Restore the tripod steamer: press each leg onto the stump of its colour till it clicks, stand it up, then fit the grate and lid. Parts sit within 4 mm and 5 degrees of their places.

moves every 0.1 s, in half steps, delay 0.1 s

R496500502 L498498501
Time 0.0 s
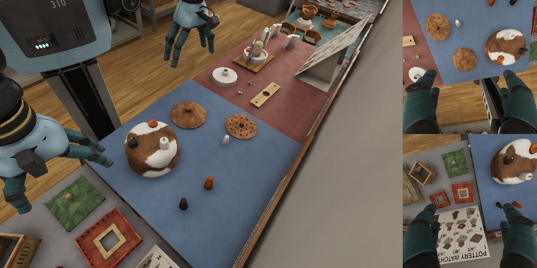C553 R445583286500600500578500562112t519434631i519566631m481566631r481434631e372543302 L496579379500600500422500438112t519566631i519434631m481434631r481566631e489522456

L499498503500498500500
L504498505497494499500
L514496511496484500500
R498498501 L529492517493472499500e495506522
L541490524489460501500e492508533
L552490533485446501500e490512543
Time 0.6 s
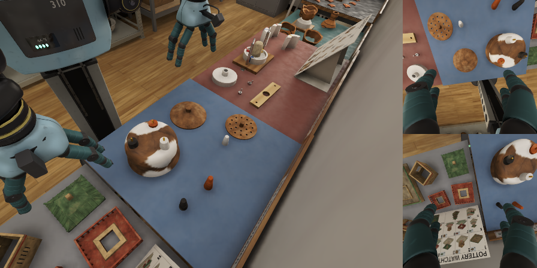C553 R445583286500600500578500562112t519434631i519566631m481566631r481434631e371543302 L498578381500600498427498431112t519566631i519434631m481434631r481566631e489523458

L560492540482436504500e492522551
L568496547481426507500e490530556
L572502551478418511500e492542560
L570510552477412516500e494552561
L567520550473408522500e497562557
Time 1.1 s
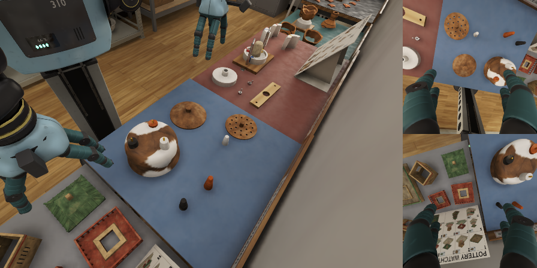C553 R445583286500600500578500562112t519434631i519566631m481566631r481434631e372543303 L513577390500598482474483405112t519566631i519434631m481434631r481566631e487532473

L561534542474406528500e501570551
L553546530475408535500e507582541
L544556512476410541500e513584527
L531564491478414546500e521590512
L518568469484420548500e530588494
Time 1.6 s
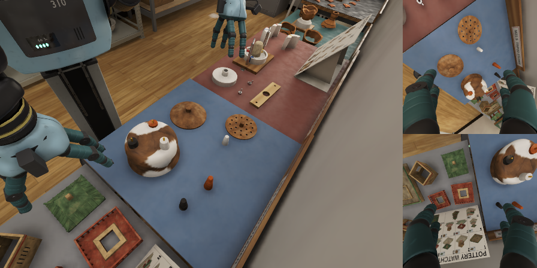C553 R445583286500600500578500562112t519434631i519566631m481566631r481434631e372543302 L525584396496593463539467414112t519566631i519434631m481434631r481566631e487545481

L508566447489428550500e537582480
L496562428493436548500e542570464
L488554417498440546500
L482546409504446540500e542546441
Re503496501 L479536408509448536500e542526435
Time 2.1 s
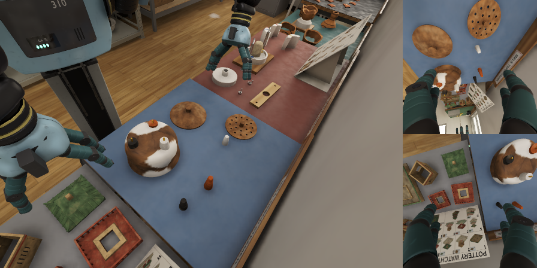C553 R445583286500600500578500562112t519434631i519566631m481566631r481434631e372543303 L528598385487585450586484451112t519566631i519434631m481434631r481566631e494561477

Re504496503 L479528412511452528500e538506432
Re504500503 L484516418516452519500e534486432
L490510429520454513500e527472433
L499502445519454506500e520458441
L508496458516456501500e515454448
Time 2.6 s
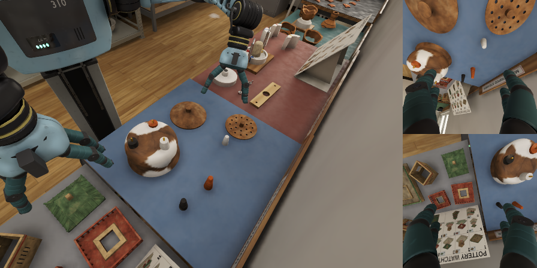C553 R445583286500600500578500562112t519434631i519566631m481566631r481434631e371542303 L525605366487587453599507485112t519566631i519434631m481434631r481566631e502563463

L517490471513458496500e508452458
L522486482513460494500e505454464
L526484489512462492500e501454470
L527484496509466491500e497454477
L524484499506472490500e496460482
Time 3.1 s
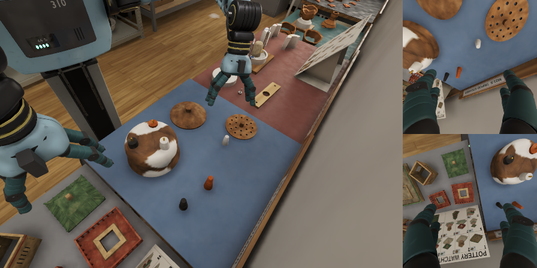C553 R445583286500600500578500562112t519434631i519566631m481566631r481434631e372542303 L529603360501592460598506517112t519566631i519434631m481434631r481566631e504553455

L521484501503478492500e497472488
L513488503502486495500e497482490
hold
hold
hold
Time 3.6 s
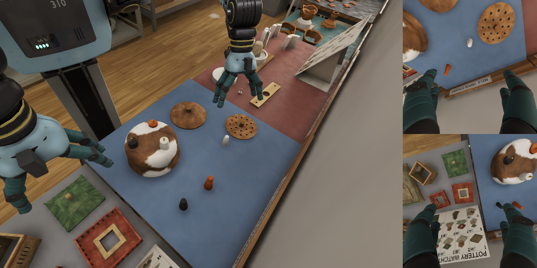C553 R445583286500600500578500562112t519434631i519566631m481566631r481434631e372543303 L534601360512593464595500532112t519566631i519434631m481434631r481566631e503547453

L498498501
hold
R498502501499498498500t500507500i500493500m500493500r500507500 L498502501t500493500i500507500m500507500r500493500
R506514504496494495500t500512500i500488500m500488500r500512500 L496516500t500488500i500512500m500512500r500488500
R518530509489488492500t500512500 L496534500t500488500i500512500m500512500r500488500e507522496
R533550513484482486500t500511499i500489499m500489499r500511499 L496558500t500489500i500511500m500511500r500489500e509534496
R546568517479476479500t500511500i500489500m500489500r500511500 L496578500t500489500i500511500m500511500r500489500e509538496
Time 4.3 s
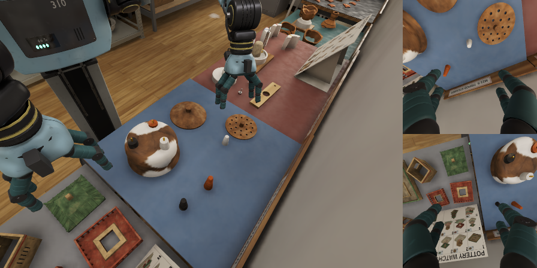C553 R447586286503600496575500566093t519446631i519555631m481555631r481445631e371544302 L534605360512593464595500532093t519554631i519445631m481445631r481555631e504550453

R558582518475470472500t500511500i500489500m500489500r500511500 L496596502t500489500i500511500m500511500r500489500e509536491
R564592522473464469500t500512500i500488500m500488500r500512500 L494604501t500489500i500511500m500511500r500489500e509538487
R567596523474462466500t500512500i500489500m500489500r500511500 L494600501t500489500i500511500m500511500r500489500
R567600523475462463500t500512500i500489500m500489500r500511500 L494586501t500489500i500511500m500511500r500489500
R569600522476462460500t500510500i500488500m500488500r500512500 L496566502t500488500i500511500m500511500r500489500
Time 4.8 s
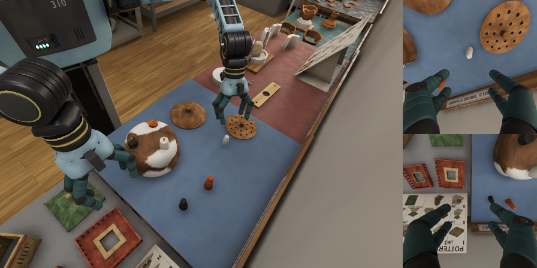C553 R461605290525595482558500582060t519463631i519540631m481540631r481460631e370552299 L533626360512593465595500532062t519538631i519460631m481460631r481540631e506557451

R569600522478462460500t500505500i500490500m500490500r500510500 L496546502t500495500i500511500m500511500r500489500
R569600522480462459500t500504500i500495500m500495500r500505500 L496524502t500495500i500505500m500505500r500495500
R567600523482462460500i500498499m500498499r500502499 Lt500498499i500501499m500501499r500499499
R560590522486464462500t500510498i500488497m500488497r500512497 Lt500490498i500512497m500512497r500488497
R549578518490470467500t500501500i500498500m500498500r500502500 Lt500498499i500503499m500503499r500497499
